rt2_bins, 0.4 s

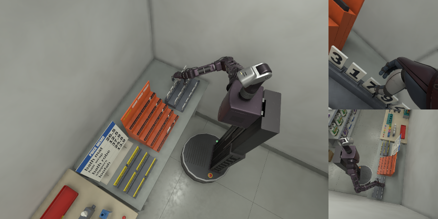R 474 -344 177, 13 -3 -99, 97 -20 13, 26, tips 13 20 105, 20 59 106, 5 59 106, -9 34 55, -18 33 50. Base. Camera 278 558 1483, 14 -42 -90, -95 -30 -1

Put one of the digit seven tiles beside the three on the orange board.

0 129 128 100 129 127 130 227 128 135 128 127 119 128 128 120 128 128 128 128 128 128 128 128 128 128
